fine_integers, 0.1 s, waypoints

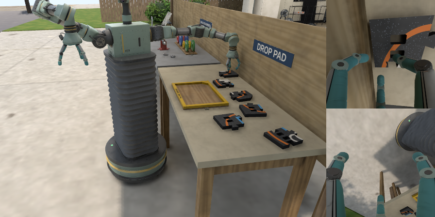R 364 -416 1158, 0 0 -100, 0 100 0, 142, tips 0 -82 147, 71 41 147, -71 41 147. L 235 804 901, -1 9 -100, 18 -98 -9, 59, tips 0 38 147, 33 -19 146, -33 -19 146. Base. Camera 1700 -556 1498, -80 39 -45, 45 89 -2
36403,-41574,115819,-30,-31408,-2,14210,0,-8181,14668,7070,4080,14674,-7071,4081,14674,23487,80402,90145,-30387,-2790,33,5943,0,3775,14665,3277,-1859,14631,-3281,-1858,14631,0,0,0

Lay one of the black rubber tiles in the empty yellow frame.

36371,-41548,115836,-30,-31417,-14,14210,0,-8180,14669,7068,4079,14675,-7068,4079,14675,23280,80482,88081,-30396,-2634,-61,5944,0,3800,14670,3311,-1869,14637,-3315,-1867,14637,6,7,-2
